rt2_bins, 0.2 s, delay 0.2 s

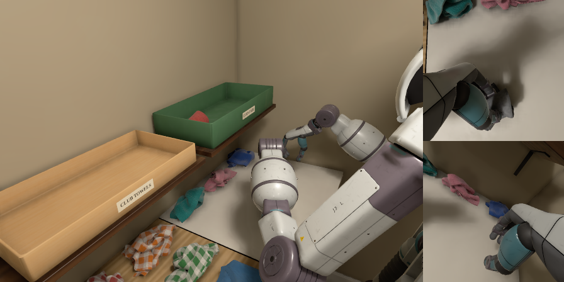R 500 -297 907, 5 0 -100, 100 0 5, 40, tips 21 28 153, 30 88 155, 6 88 155. L 443 -30 833, -51 -33 -79, -67 -43 61, 15, tips 22 -38 153, 30 -74 154, 6 -74 155. Base. Camera 81 824 1518, 57 -71 -41, -79 -61 -5

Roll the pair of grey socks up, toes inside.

0 128 128 128 128 128 128 169 128 128 128 128 128 128 128 128 128 132 131 129 135 116 127 199 128 130 128 127 125 128 128 127 128 128 128 128
